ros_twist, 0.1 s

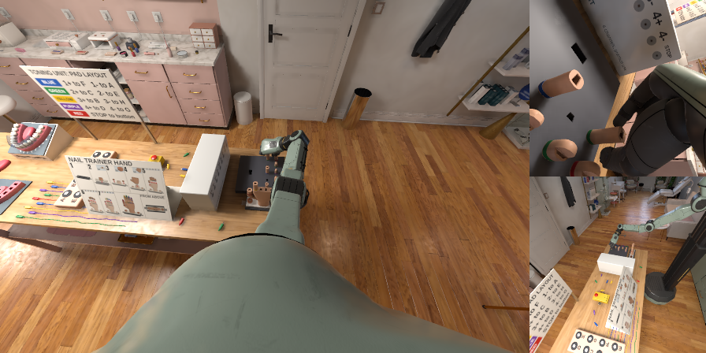R 805 -102 926, 47 -2 -88, 17 98 7, 17, tips 19 31 149, 20 82 150, 8 52 89, -13 49 79. Base. Head -6 55. Camera 102 -8 1722, 57 -6 -82, -10 -99 0

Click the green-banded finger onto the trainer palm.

twist: {linear: {x: 0.001, y: 0.009, z: 0.010}, angular: {x: 0.00, y: -0.01, z: 0.09}}
gripper: {position: 0.015}
thumb: {thumb_x: 0.001, thumb_y: 0.019, thumb_z: 0.000}
index: {index_x: 0.004, index_y: -0.014, index_z: 0.003}
middle: {middle_x: 0.000, middle_y: 0.000, middle_z: 0.000}
ring: {ring_x: 0.000, ring_y: 0.000, ring_z: 0.000}
cmd_vel: {linear: {x: 0.000, y: 0.000}, angular: {z: 0.00}}
head: {pan: 0.00, tilt: 0.00}
